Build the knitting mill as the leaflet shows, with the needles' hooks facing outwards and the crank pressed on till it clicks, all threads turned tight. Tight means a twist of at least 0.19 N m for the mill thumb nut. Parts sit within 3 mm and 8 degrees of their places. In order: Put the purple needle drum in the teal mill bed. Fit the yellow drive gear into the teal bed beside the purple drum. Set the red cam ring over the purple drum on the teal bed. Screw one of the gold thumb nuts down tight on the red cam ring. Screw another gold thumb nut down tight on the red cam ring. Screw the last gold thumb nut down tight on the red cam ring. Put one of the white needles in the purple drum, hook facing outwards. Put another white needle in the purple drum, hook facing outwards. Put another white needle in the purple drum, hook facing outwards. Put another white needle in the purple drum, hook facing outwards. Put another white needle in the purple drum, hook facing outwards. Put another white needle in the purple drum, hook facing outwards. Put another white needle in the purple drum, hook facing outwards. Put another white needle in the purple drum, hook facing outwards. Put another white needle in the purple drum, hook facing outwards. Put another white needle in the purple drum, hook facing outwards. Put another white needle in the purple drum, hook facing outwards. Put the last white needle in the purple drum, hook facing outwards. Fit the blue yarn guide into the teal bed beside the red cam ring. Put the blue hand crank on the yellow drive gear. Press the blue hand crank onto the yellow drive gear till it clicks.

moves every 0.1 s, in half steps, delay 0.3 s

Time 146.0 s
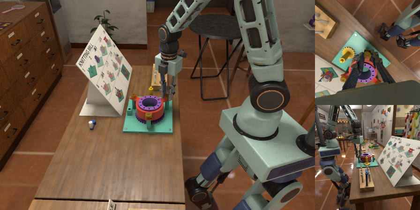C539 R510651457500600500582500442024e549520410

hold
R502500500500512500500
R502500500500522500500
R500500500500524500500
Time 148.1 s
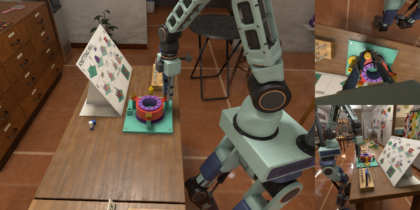C539 R510651457501600500542500409023e547520407

R500496502500504500510
R500496502500504500509
hold
R502500498500500500500
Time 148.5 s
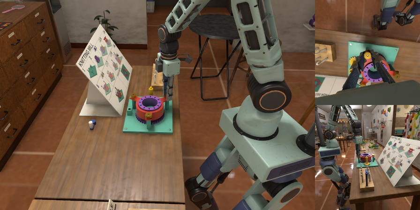C539 R510651457501600500537499407023e546521407

hold
hold
hold
hold
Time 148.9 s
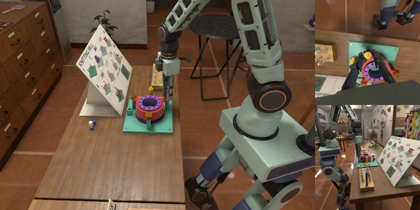C539 R510651458501600500536500407032e546520407

hold
R500502500
hold
R500502500
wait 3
R500488500
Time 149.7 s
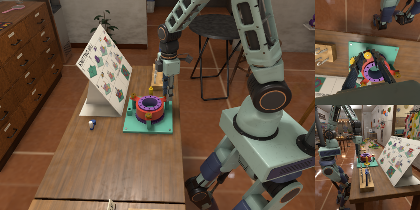C539 R510651458501600500536500407032e546520407

R500472500
R498452506500494500500
R497442514500486500500
R494452530500472500500
R493472547500458500482
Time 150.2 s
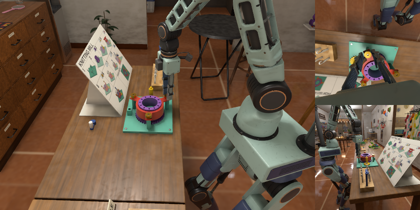C539 R510648458501600500536500407032e548519406

R490484567498440500500
R487486581498424500500
R486486597500410500500
R484484607500398500500
